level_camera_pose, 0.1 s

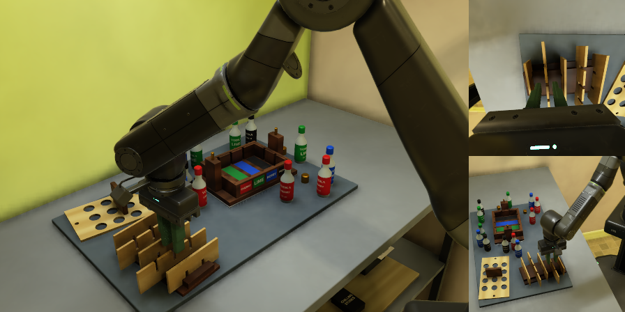R -123 536 649, 0 100 0, -75 0 66, 22. Base. Camera 621, -1 48 88, 100 2 0
R469634412500600500425500566022 B500500500

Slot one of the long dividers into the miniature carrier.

R469638412
